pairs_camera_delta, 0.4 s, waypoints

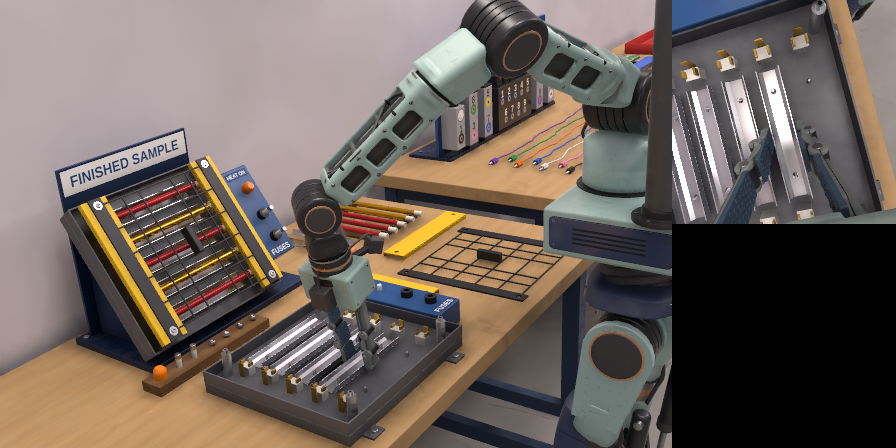R 36 207 1326, 23 82 53, 80 15 -58, 32. Base. Camera 714, -8 -93 -36

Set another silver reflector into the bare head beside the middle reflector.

position x=+0 y=+1 z=+0 rotation rx=-0.1 ry=+0.0 rz=+0.1 grip=+15 | base forward=+0 left=+0 turn_left=+0.0
